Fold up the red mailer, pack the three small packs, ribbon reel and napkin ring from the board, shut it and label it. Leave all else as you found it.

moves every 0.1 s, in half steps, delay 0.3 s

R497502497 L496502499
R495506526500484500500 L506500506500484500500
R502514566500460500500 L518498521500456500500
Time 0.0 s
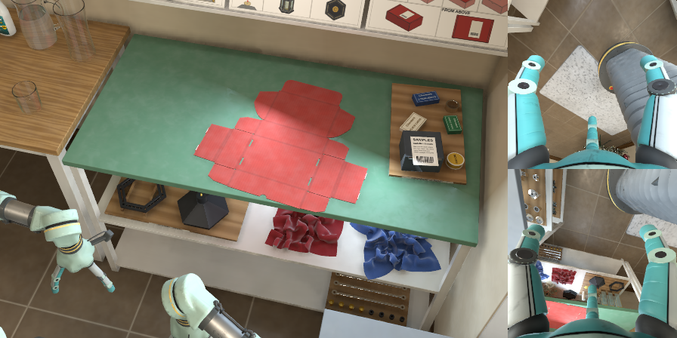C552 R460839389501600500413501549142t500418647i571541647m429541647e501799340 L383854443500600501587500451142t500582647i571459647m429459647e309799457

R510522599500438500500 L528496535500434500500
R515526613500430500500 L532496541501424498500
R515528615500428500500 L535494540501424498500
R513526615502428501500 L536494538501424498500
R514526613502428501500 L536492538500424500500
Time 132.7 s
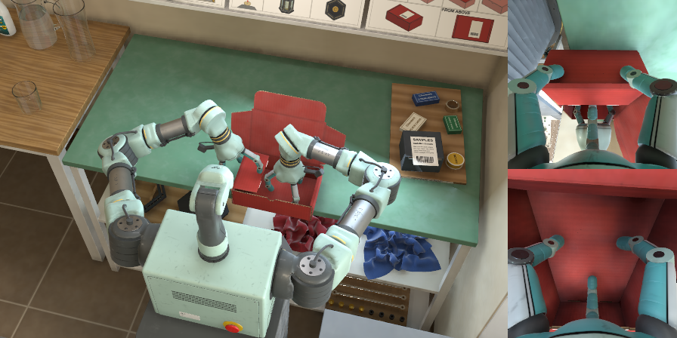C552 R520884529499600500432499427087t500446646i542524645m455526645e577822488 L485869538539592489479520596091t500554646i548473646m455474646e398832526

L507510498505502521500
L505512498506500519500
L505512498506500519500t500498500i496500500
L503512499506500519500
L502510501505500517500
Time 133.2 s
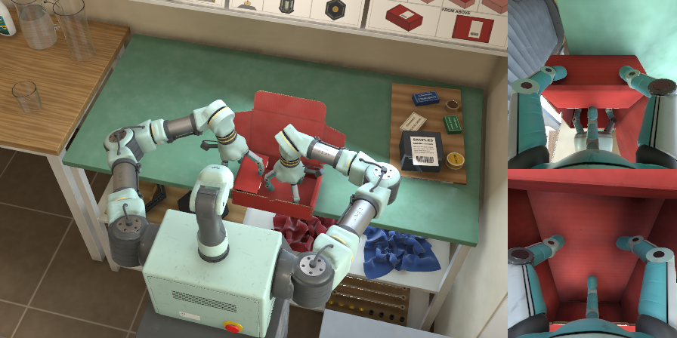C552 R520884529499600500432499427087t500446646i542524645m455526645e577822488 L486870538525596492477514596088t500553647i545475647m455474646e405827529

L500510500505500515500i497499500
L500508500505500515500i498499500
L498508499505500517500t500501500i499499500
L497508501505500517500i500499500m501499501
L499508502504500514500t500499500i497501500
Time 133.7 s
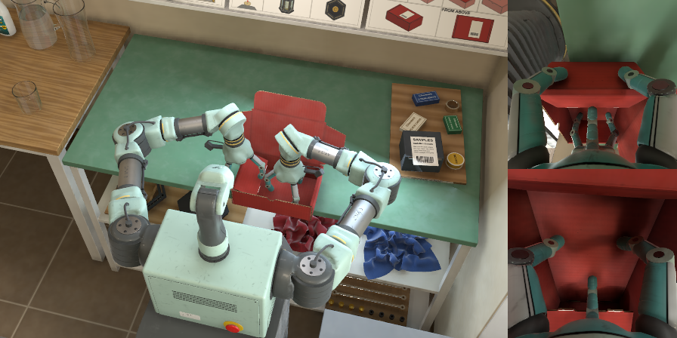C552 R520884529499600500432499427087t500446646i542524645m455526645e577822488 L485873538512599497476506597086t500551647i542475647m455474646e410823530

L499510502502500511500t500490500i500501500
L499512502502500507500t500489500m499500500
L499512502502500505500t500488500
L499512504t500487500
L499512504t500492499i498502499m502502499
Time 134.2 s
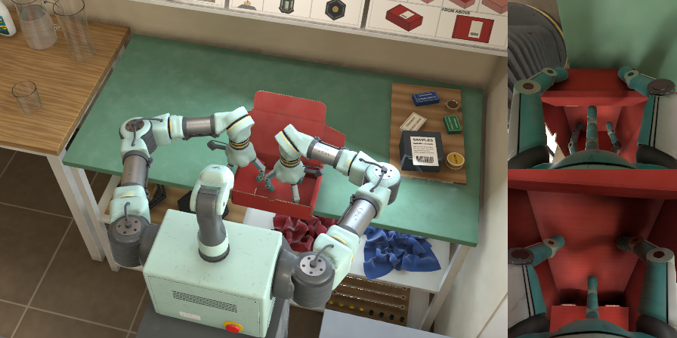C552 R520884529499600500432499427087t500446646i542524645m455526645e577822488 L484875539502600499476501597081t500547647i542475647m457474647e414820531

L497512503t500496498i492505499m508505499
L497510501t500495498i489506499m511507499
Lm510506499
Lt500495499i493504499m508505499
L498500499t500495499i495503499m507505499
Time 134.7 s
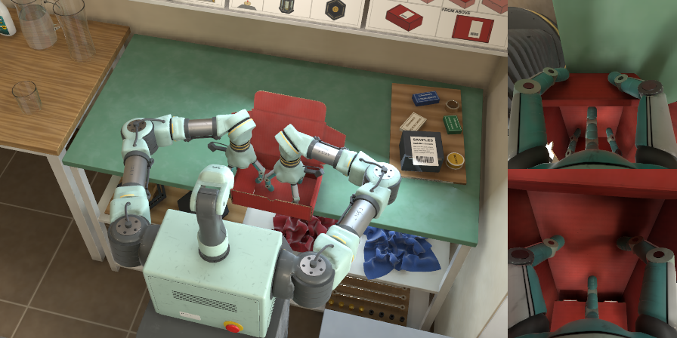C552 R520884529499600500432499427087t500446646i542524645m455526645e577822488 L484878539500600500476500597069t500535646i538478646m458475646e414822531

L498500499t500495499i496503499m507504499
L496500499t500495500i497502500
Lt500495500i497502500m506503500
L497500501m506503500
L497500501t500495499i497502499m507504499
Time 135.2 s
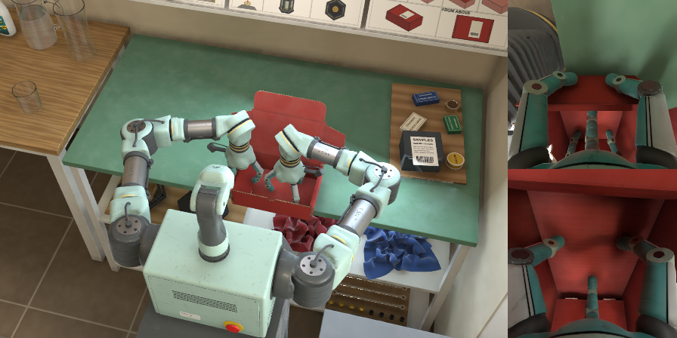C552 R520884529499600500432499427087t500446646i542524645m455526645e577822488 L483879540500600500476500597052t500530645i528484645m466480646e414822531

Li497502500
L496500499t500496500i497502500m506504499
Lt500496500m506504499
L496498501496500492500i498501500
L495496502493500478500t500496499i497501499m507503498
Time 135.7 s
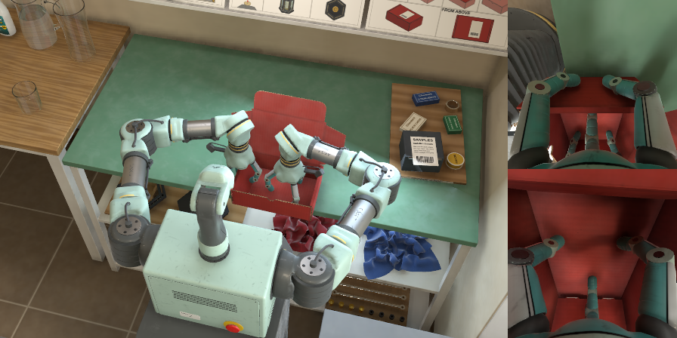C552 R520884529499600500432499427087t500446646i542524645m455526645e577822488 L483879540500600500476500597043t500525645i524486645m470482646e413822531

L493494502490500469500t500496499i497502499e444544485
L493494502491500465500m506503498
L495494502489500464500t500496499i497502500m507504499
L495496502489500464500t500496499i496502499m507505498
L495496502489500464500t500495499i495502499m508505498
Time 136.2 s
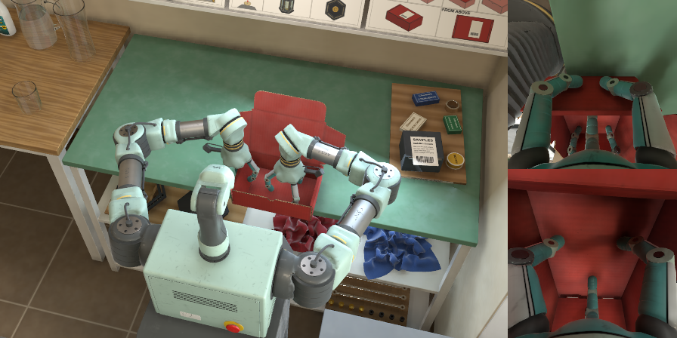C552 R520884529499600500432499427087t500446646i542524645m455526645e577822488 L482878540514599496476507597034t500521645i521488644m473484645e404828528

L496496501491500465500t500494498i495503498m510506497
L496496501492500474500t500493498i494503498m511506497
L498496499496500486500t500492497i494504498m512507496
Lt500492497i493503498m512507496
Lt500491497i493503498m512507495
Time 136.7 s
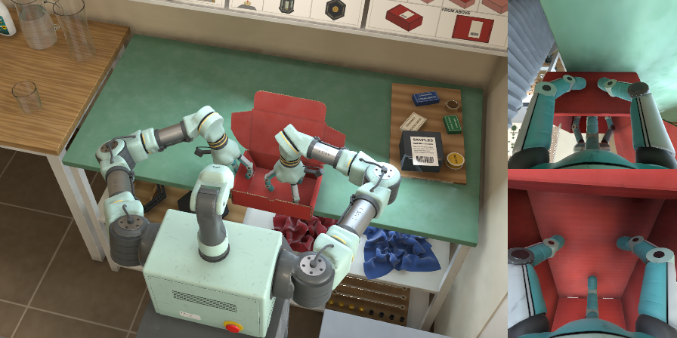C552 R520884529499600500432499427087t500446646i542524645m455526645e577822488 L481878540540591488480521596026t500517645i516491643m477487645e393838522

Lt500490496i492503497m514508494
Lt500489495i491503496m515509492
Lt500488495i491503496m517510492
Lt500487495i491503496m518511491
L503498497498502493500t500487494i491503495m519512490
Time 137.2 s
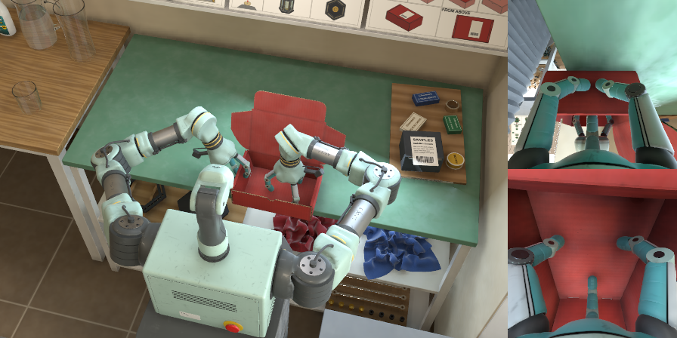C552 R520884529499600500432499427087t500446646i542524645m455526645e577822488 L481877540543589488480523595017t500514644i511496642m479487646e392839522

L503496497496502488500t500486493i490503495m521513489
L503496497493502483500t500485492m522514488
L503494497494502481500i491502496m523515487
L503494497495502483500t500484491i491502495m524515485
Lt500483490m525516484
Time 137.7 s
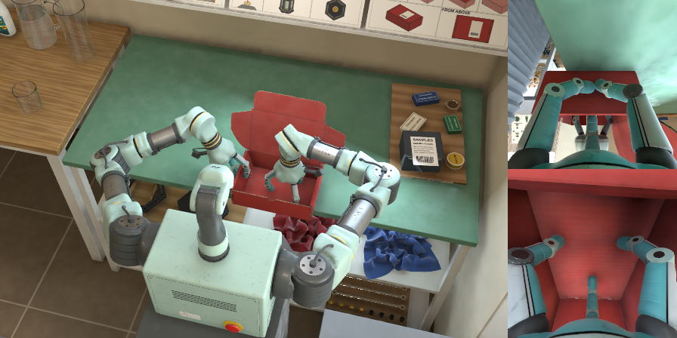C552 R520884529499600500432499427087t500446646i542524645m455526645e577822488 L481877540547587487481524595013t500512645i506500639m479487646e390841521

Lt500482490i490502494m527517483
hold
Lt500481489i489503493m528518482
Lt500480488i488504492m529518480
hold
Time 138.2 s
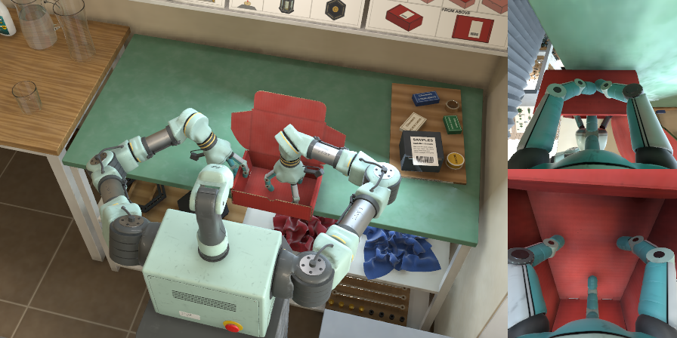C552 R520884529499600500432499427087t500446646i542524645m455526645e577822488 L480877541553584485483528595012t500512645i505500639m479486647e388843519

Lt500479487i487505491m531519479
L508496494502502507500t500479487i486505490m531520478
L509500493506502519500t500478486i485505489m532520477
L511504493508502530500t500477485i484506488m533520476
L511510493509502535500m533521475
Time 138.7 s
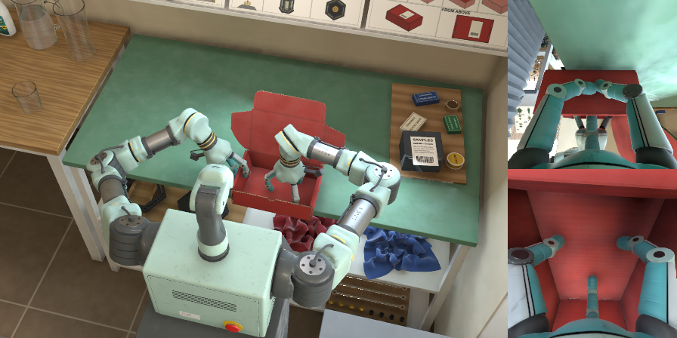C552 R520884529499600500432499427087t500446646i542524645m455526645e577822488 L480877541552584485482527595011t500511644i504501638m480487647e389842519

L511516493510502537500t500477485i483506487
L511522493510502537500t500477484i482507486m533521475
L510528495510502539500t500476483i481507485
L510534495510502539500t500475483i480507484m533520475
L510540495509502541500i479507484m533520476
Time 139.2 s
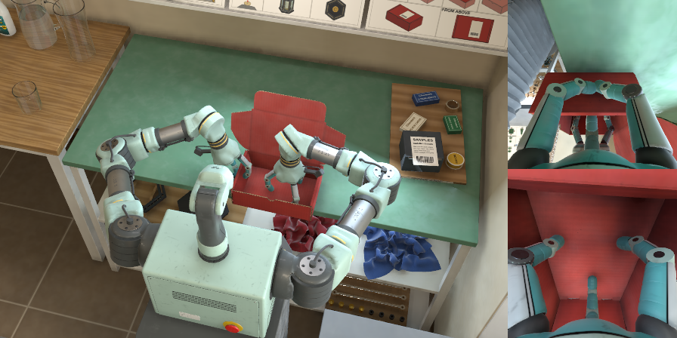C552 R520884529499600500432499427087t500446646i542524645m455526645e577822488 L481877540528596493477514596009t500510644i505501638m482488644e398832526

L508544494509502541500t500475482i478508483
L506546496506502532500
hold
L501542496499502510500
Lt500476484m525516483
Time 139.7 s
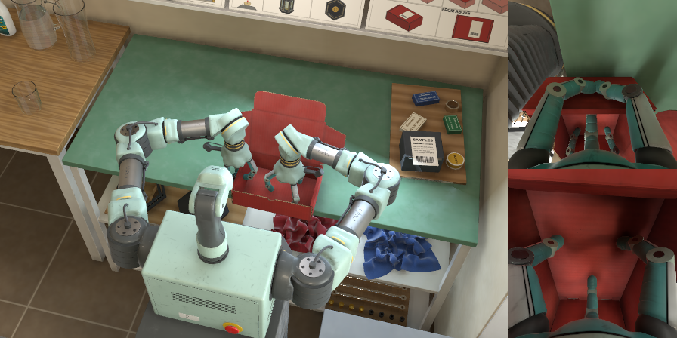C552 R520884529499600500432499427087t500446646i542523645m455525645e577822488 L482878540501600501475499597007t500509643i506502638m484489641e412822530

hold
hold
hold
L502524494497502501500t500479486i480508485m524515485
L502518494t500490494i490504494m512507494
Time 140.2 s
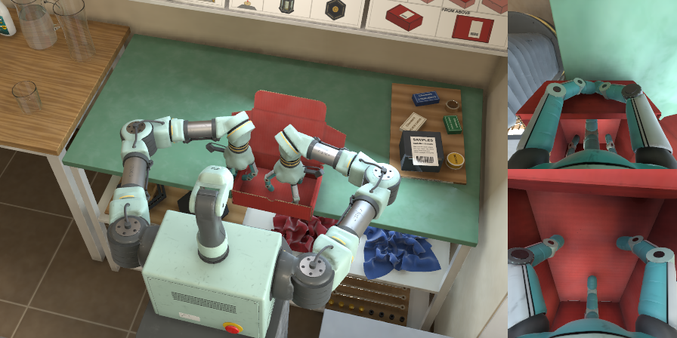C552 R520884529499600500432499427087t500446646i542523645m455526645e577822488 L482880540498600502475498597003t500508643i506501638m488492639e414822531

L501514496496502499500t500501500i499500500m501500500
L501508496t500501500i501499500m499499500
L501502496497502497500t500502499i503498500m498499500
L503486497499500497500t500499499i500499500m501500500
L503454499t500501499i502498500m499499500
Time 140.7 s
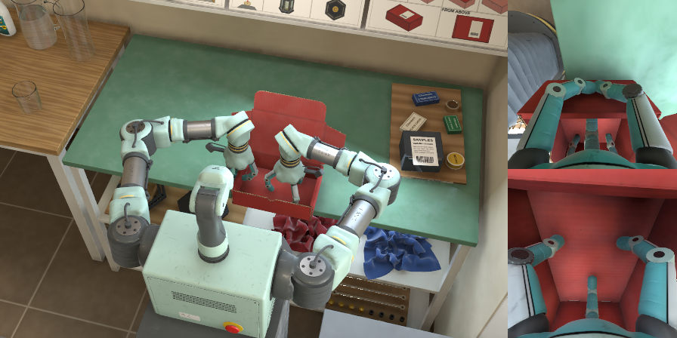C552 R520884529499600500432499427087t500446646i542524645m455526645e577822488 L482880540499600500476499597007t500511644i506501639m487491640e413823530

R505524493 L503420499t500517501i515488505m486492504
R505506493 L497398497501502498500t500528502i527480507m474486505
R504488495500504500500 L487398489501504498500t500531501i529478506m478488505
R501480496503522499500 L457416470498510493500t500514502i515488504m489495503
R498478499509542499500 L429432448498516489500t500501501i504497501m500501501e414482487
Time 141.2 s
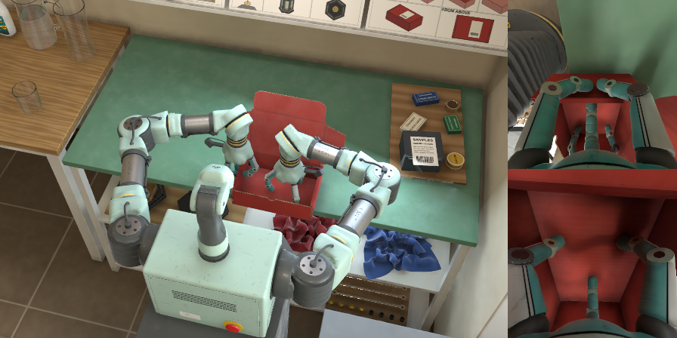C552 R520884529499600500432499427088t500446646i542524645m455526646e577821488 L482869540501600500476500597034t500527645i519492643m476485644e412816531

R498480499511556500500t500498500i502501500m498501500 L407446433499520485500t500495501m504503501e389498478
R497486501513558498500 L403452432499520485500m503502500e389500472
R499488502509540499500 L434468453e425498478
L469484479497506497500e466502488
hold
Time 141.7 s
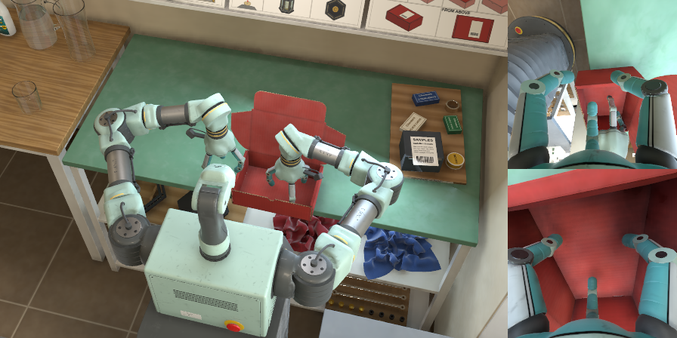C552 R520880530501600505413503451099t500442646i549528647m451528646e578822487 L467853529510600499488502599061t500539647i533481646m467481647e393810527

hold
hold
hold
R500490500504520499500 L465482473500508494500
R502484507508538501500 L431466448500516489500
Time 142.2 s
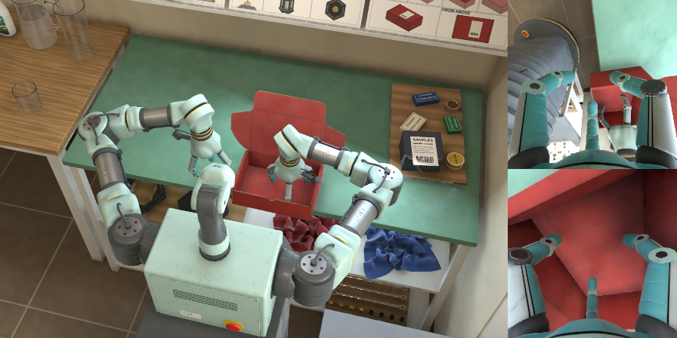C552 R520880530501600507409504458099t500442646i550529647m450529646e578822487 L463851527511599498490503599060t500538647i533481646m467481646e389810526

R503486522506536500500 L405454433499520485500
R505492535 L401452432499520485500
R508498545 L403452432497520484500
R511498548 L412454437498520487500
R513498549 L441468456497514490500
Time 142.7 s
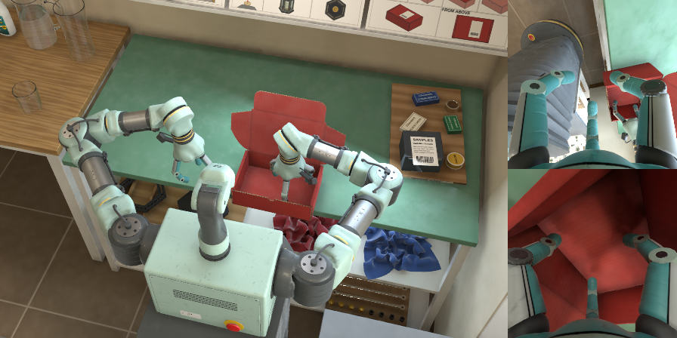C552 R521878534503599510403505476099t500442646i550529647m450529646e577822488 L449844517519598496501504600060t500538647i533481646m467481646e372809517

R514496545 L474484478
R513498530 L496496494498502499500
L503498499
hold
hold
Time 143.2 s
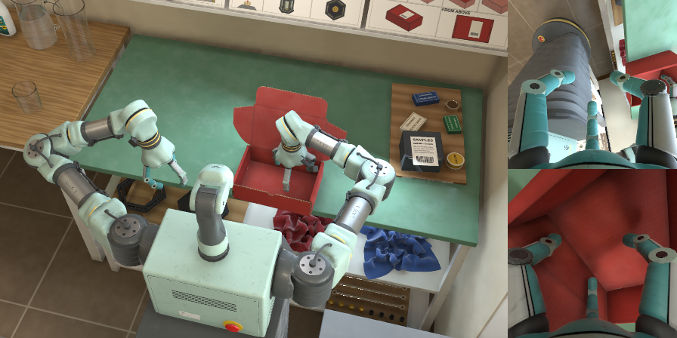C552 R523878544503600509403505476099t500442646i550529647m450529646e573821491 L437838508525597493511504599060t500538647i533481646m467481646e358808506

hold
hold
hold
L503496497
hold
hold
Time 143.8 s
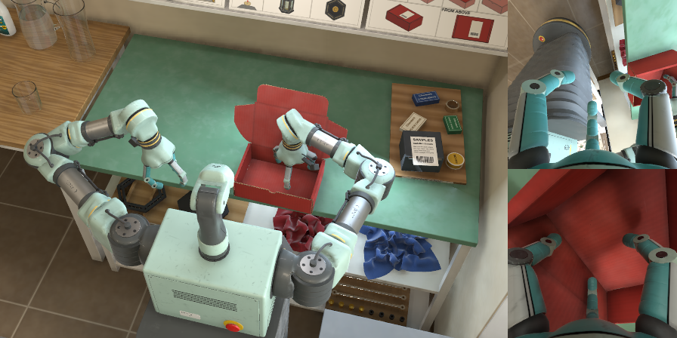C552 R523878545503599510403505476099t500442646i550529647m450529646e573821491 L436838508525597493511504599060t500538647i533481646m467481646e358808506

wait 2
B501500500
B502501500
B504501500
R503498499 B505501500
B507502500
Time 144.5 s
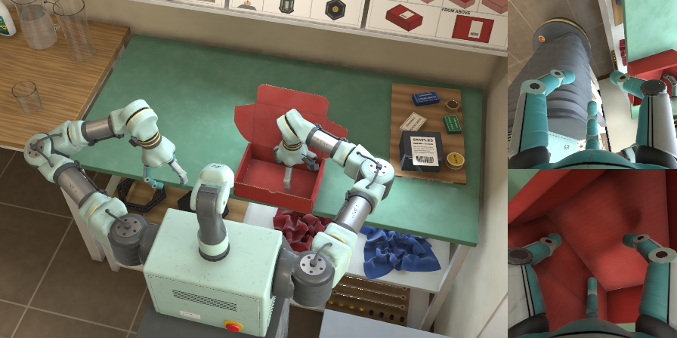C552 R523878545503599510403505476099t500442646i550529647m450529646e573821491 L437838508525597493511504599060t500538647i533481646m467481646e358808507

B508502500
B509502500
B509502500
L501496496 B510503500
B510503500
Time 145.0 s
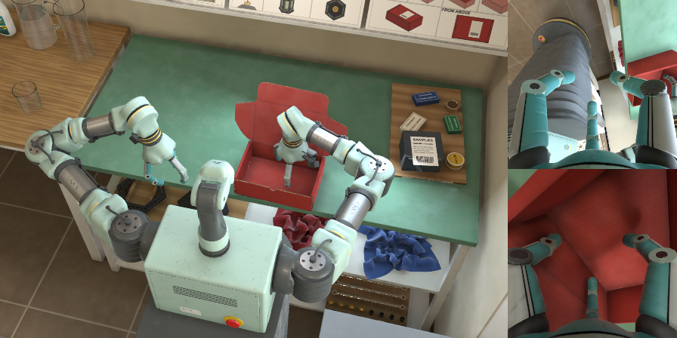C552 R523878548503599510403505476099t500442646i550529647m450529646e573821495 L437838512525597493511505599060t500538647i533481646m467481646e358808510

B510503500
B510502499
B510502499
B509502500
B507502500
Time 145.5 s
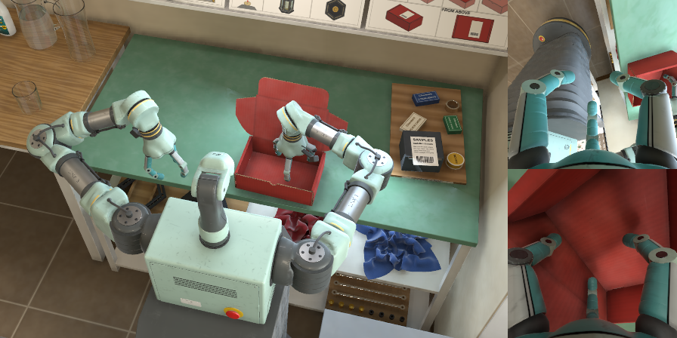C552 R523878554503599510403505476099t500442646i550529647m450529646e573821500 L437838517525597493511505599060t500538647i533481646m467481646e358808516

B506502500
R499496496 B505501500
B504501500
hold
hold
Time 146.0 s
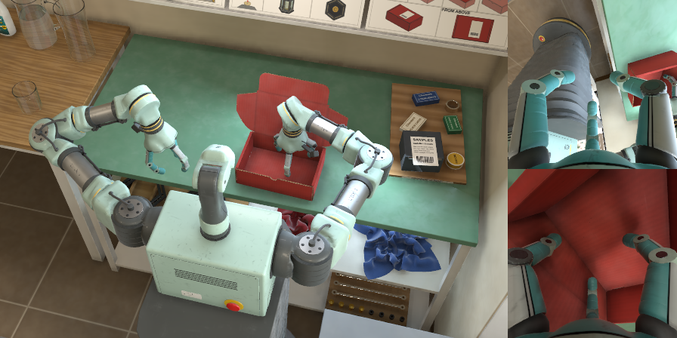C552 R524878558503599510403505476099t500442646i550529647m450529646e573821504 L437838522525597493511504599060t500538647i533481646m467481646e358808520

B501500500
B503501500
B505501500
B506502500
B507502500
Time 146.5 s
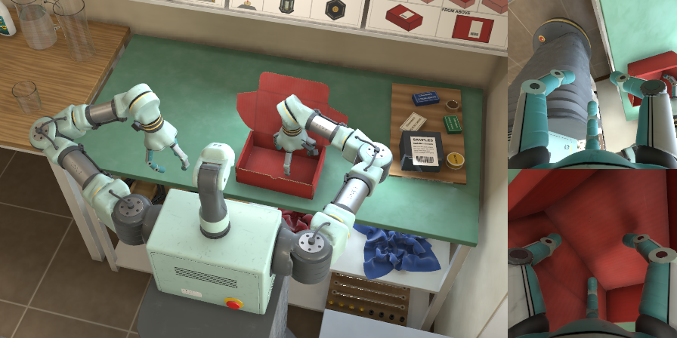C552 R524878559503599510403505476099t500442646i550529647m450529646e573821505 L437838522525597493511504599060t500538647i533481646m467481646e358808521

B509502500
B510502500
B510503500
B510503500
B510502500
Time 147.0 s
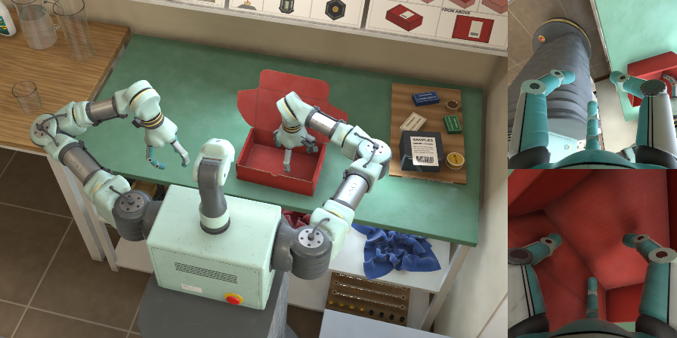C552 R524878563503599510403505476099t500442646i550529647m450529646e573821509 L437838526525597493511504599060t500538647i533481646m467481646e358808525

B510502500
B509503500
B508503500
B507502500
B507501500
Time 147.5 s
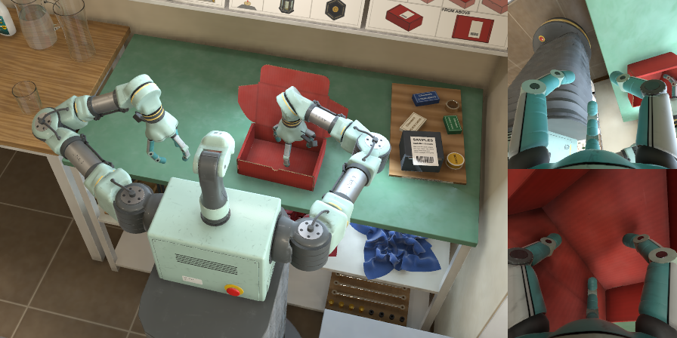C552 R524878568503599510403505476099t500442646i550529647m450529646e573821514 L437838532525597493511505599060t500538647i533481646m467481646e358808531

B505501500
B503501500
hold
B501500500
B502500500
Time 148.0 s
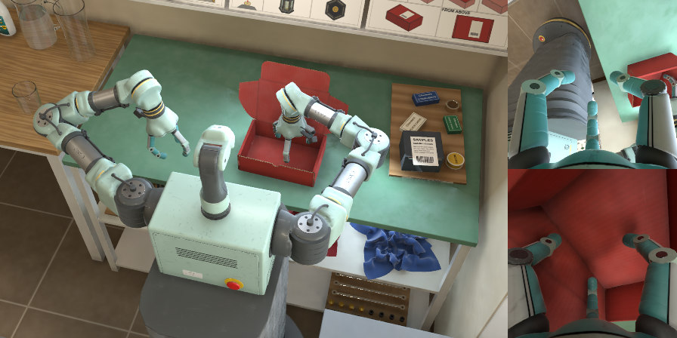C552 R524878572503599510403505476099t500442646i550529647m450529646e573821518 L437838536525597493511505599060t500538647i533481646m467481646e358808534

B505501500
B507502500
B508502500
B509502500
B509503500
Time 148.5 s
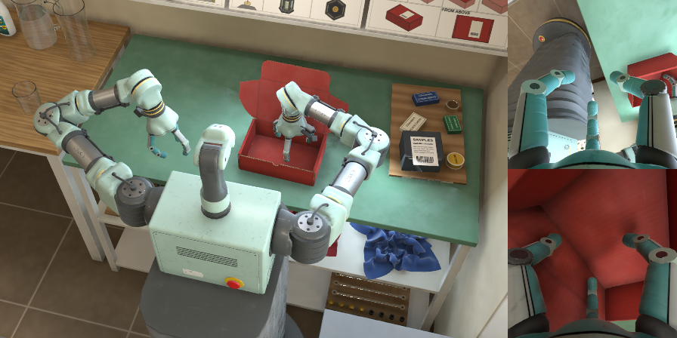C552 R524878573503599510403505476099t500442646i550529647m450529646e573821520 L437838537525597493511504599060t500538647i533481646m467481646e358808536

B509503499
B509502499
B509502500
B508502500
B506501500
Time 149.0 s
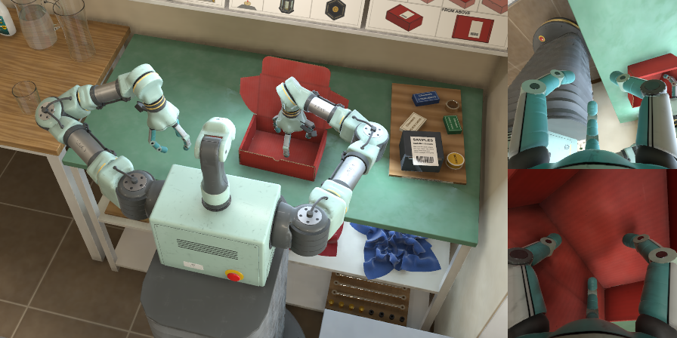C552 R524878578503599510403505476099t500442646i550529647m450529646e573821524 L437838542525597493511505599060t500538647i533481646m467481646e358808541

hold
B501501500
hold
hold
hold
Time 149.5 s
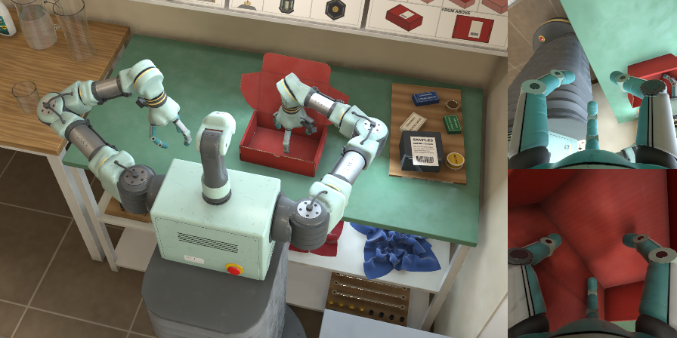C552 R524878581503599510403505476099t500442646i550529647m450529646e574821527 L437838545525597493511505599060t500538647i533481646m467481646e358808543

hold
hold
hold
hold
R515492476
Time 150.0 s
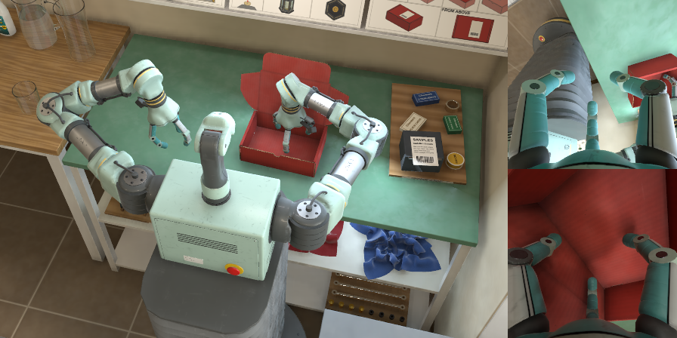C552 R524878581503599510403505476099t500442646i550529647m450529646e573821527 L437838545525597493511505599060t500538647i533481646m467481646e358808543

R528486455
R540478440
R538470439
R526440450
R515410463
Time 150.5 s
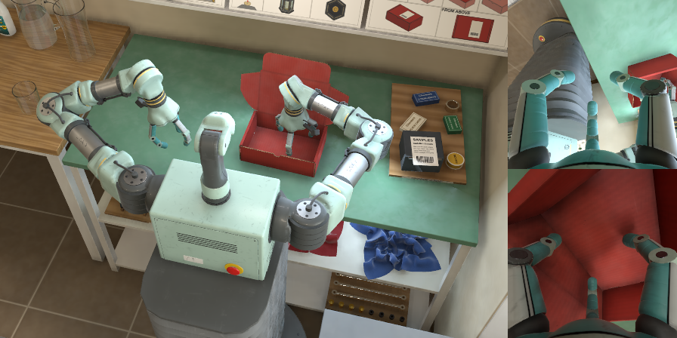C552 R528876575503599510403505476099t500442646i550529647m450529646e579820523 L437838545525597493511505599060t500538647i533481646m467481646e358808543

R519390471498496499500
R537394466498490499500
R573416460496478501500
R609438455494468500500
R630454450492460499500
